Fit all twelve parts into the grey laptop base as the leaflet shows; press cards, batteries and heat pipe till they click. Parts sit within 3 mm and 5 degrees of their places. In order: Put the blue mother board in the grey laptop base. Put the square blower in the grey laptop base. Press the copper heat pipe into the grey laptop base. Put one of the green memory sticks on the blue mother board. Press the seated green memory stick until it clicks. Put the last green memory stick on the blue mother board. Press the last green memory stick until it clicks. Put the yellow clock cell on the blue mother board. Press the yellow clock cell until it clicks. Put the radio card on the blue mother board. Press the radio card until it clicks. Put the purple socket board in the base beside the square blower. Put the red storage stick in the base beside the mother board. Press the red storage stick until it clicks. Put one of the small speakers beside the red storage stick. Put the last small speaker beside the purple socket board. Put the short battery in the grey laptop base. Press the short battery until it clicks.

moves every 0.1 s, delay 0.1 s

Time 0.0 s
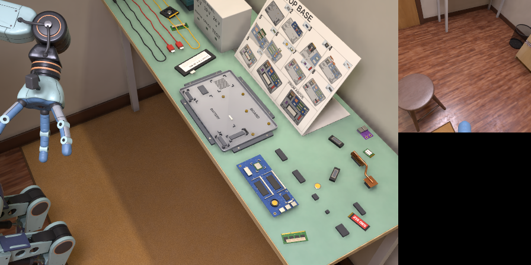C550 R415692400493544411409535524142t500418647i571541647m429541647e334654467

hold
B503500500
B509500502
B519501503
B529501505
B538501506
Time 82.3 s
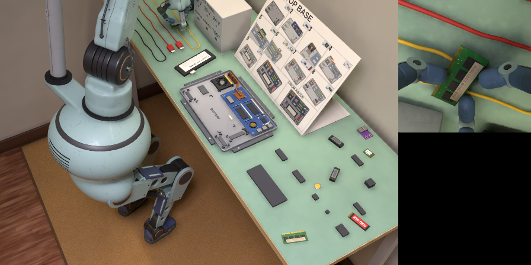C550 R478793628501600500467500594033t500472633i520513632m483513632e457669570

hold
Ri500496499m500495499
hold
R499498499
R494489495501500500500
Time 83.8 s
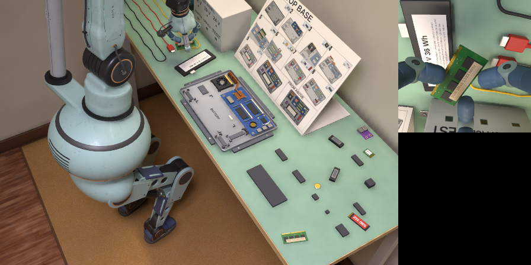C550 R487779579509599510487491599033t500471633i520512631m482512631e439653532

R530501458500539502500
R527501463501541501500
R525501467502540500500
R524501469503540500500
R523501472503540501500
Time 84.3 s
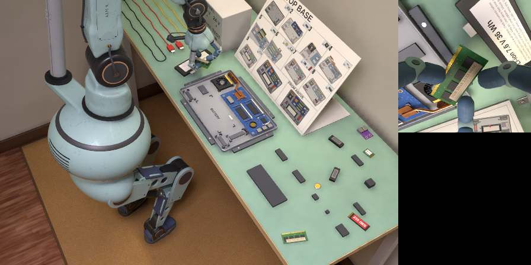C550 R501779558512599506555488582033t500471633i520512631m482512631e438653534

R522501474503540501500
R521502476504540501500
R519502477504540501500
R518502478504539501500
R518502480504539500500
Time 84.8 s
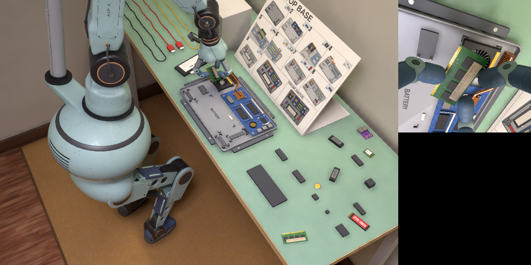C550 R511780546513599505595486529033t500471633i520512631m482512631e444654537

R517502481504539501500
R516501482504539501500
R516502482505540501500
R516502484505540501500
R515503485505539502500
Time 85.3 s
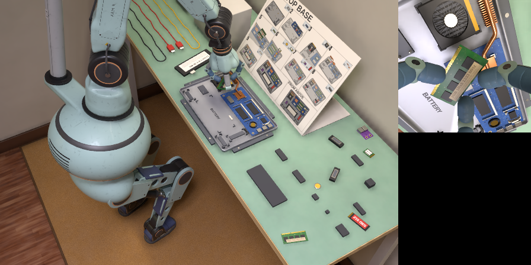C550 R521781534514599503586490450033t500471633i520512631m482512631e451655537

R514503486505538502500
R513503486504539502500
R513503487504539502500
R513503488505539502500
R512504489505539502500
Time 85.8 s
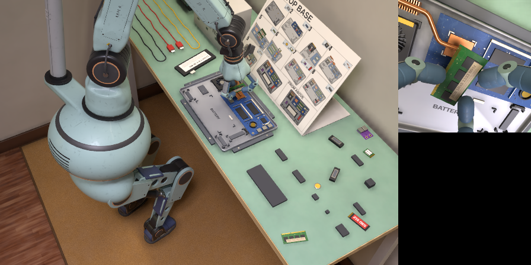C550 R528783527512599503530499405033t500471633i520512631m482512631e460658536

R512504490504539502500
R511504491504539503500
R511504491504539503500
R511505491503539503500
R511507492503539502500
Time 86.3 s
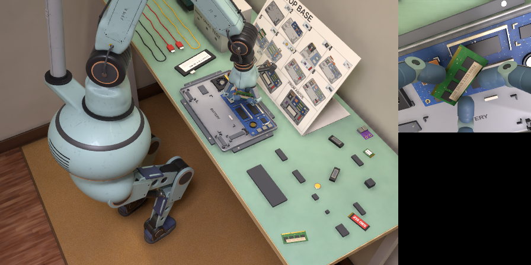C550 R534785521508600503458506409033t500471633i520512631m482512631e468661534

R510508493503539502500
R509510494503537502500
R507512495502527501500
R504513497501515500500
R502508499
